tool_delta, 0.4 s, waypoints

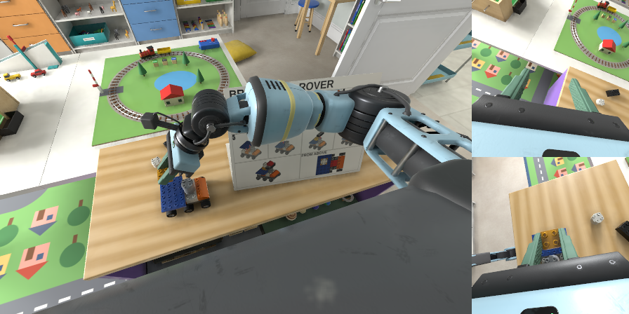R -177 404 231, -62 76 -18, -27 1 96, 30. L -517 282 188, -34 67 65, 88 -1 47, 74. Base. Camera 544, 0 82 57, 100 0 0

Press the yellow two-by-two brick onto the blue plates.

R481501530500500499470 L500500500 B500500500
